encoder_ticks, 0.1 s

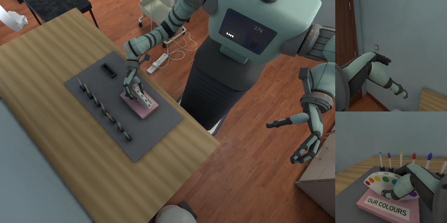R joints 0 22 12 119 76 -69 46, 450 -251 74, 22 75 -63, 97 -22 8, 30, tips 13 17 104, 17 60 106, 3 60 106. L joints -46 122 70 141 57 -80 172, 467 227 393, 72 -43 -54, -66 -67 -35, 81, tips 13 10 103, 18 -89 104, 3 -89 105. Torso joints 240. Base. Camera 736 30 829, -36 -16 -92, -55 83 8
2049,2303,2185,3402,2916,1267,2576,30,13,17,104,17,60,106,3,60,106,1526,3431,2848,3651,2697,1138,4009,81,13,10,103,18,-89,104,3,-89,105,240,0,0,2048

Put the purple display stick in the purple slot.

2050,2311,2190,3407,2923,1262,2584,31,12,18,104,17,62,105,3,60,106,1526,3431,2848,3651,2697,1138,4009,81,13,10,103,18,-89,104,3,-89,105,240,0,0,2048
